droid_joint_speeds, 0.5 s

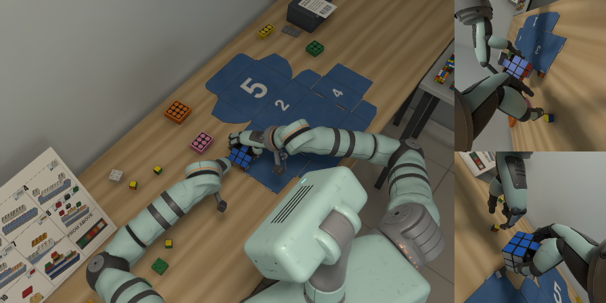R joints 50 53 -35 121 63 -75 51, 531 -120 110, 22 9 -97, 79 57 24, 50, tips 12 9 104, 20 72 105, 6 72 106. L joints 70 33 -55 108 69 -84 31, 513 -23 86, 30 13 -94, -38 92 1, 18, tips 13 -18 104, 13 -61 106, 6 -37 62. Torso joints 184. Base. Camera -49 246 1185, 47 -26 -84, -49 -87 -1

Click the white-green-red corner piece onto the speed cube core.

[0.26, 0.29, -0.08, -0.36, -0.01, 0.07, -1.01, 0.57, 0.004, 0.021, -0.016, -0.001, -0.011, -0.004, 0.000, -0.007, -0.004, 0.18, -0.52, -0.12, -0.71, -0.04, 0.37, -0.54, 0.78, 0.000, 0.000, 0.000, 0.000, 0.000, 0.000, 0.000, 0.000, 0.000, 0.000, 0.000, 0.000, 0.000]
